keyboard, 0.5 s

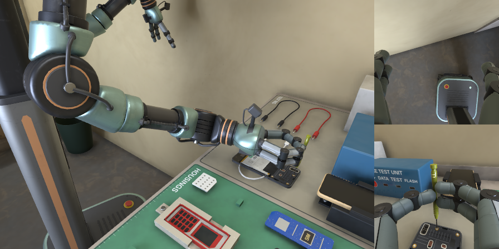R 250 319 426, 92 4 -38, -38 -2 -92, 0, tips 0 -10 131, 12 6 132, -12 7 132. L -97 238 1098, 31 93 20, 54 0 -84, 126, tips 0 75 145, 12 -74 147, -12 -74 147. Base. Camera 398, 0 51 86, 100 0 0

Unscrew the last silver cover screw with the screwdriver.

R> d1 w1 q24
